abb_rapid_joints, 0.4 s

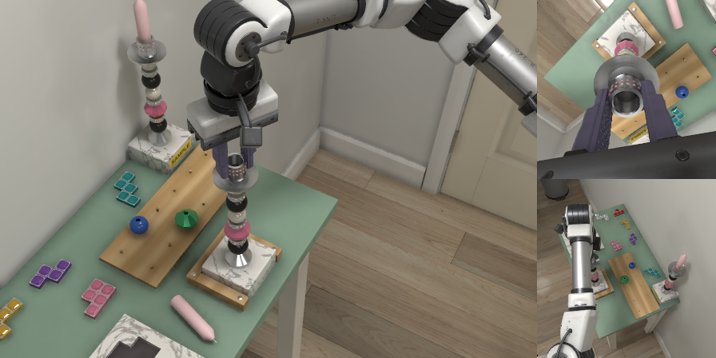R joints 23 112 -79 82 -70 103 -80, 743 200 270, 0 0 -100, 59 81 0, 28. Torso joints 562. Camera 447 782 977, 26 -61 -75, -92 -40 1
MoveAbsJ [23.0,111.6,-79.1,82.5,-69.7,102.9,-80.3], vmax, fine, tool0;
g_MoveTo 28.4;
Set_torso [562.1];

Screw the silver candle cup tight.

MoveAbsJ [23.6,115.7,-83.8,82.6,-65.3,98.7,-26.9], vmax, fine, tool0;
g_MoveTo 18.6;
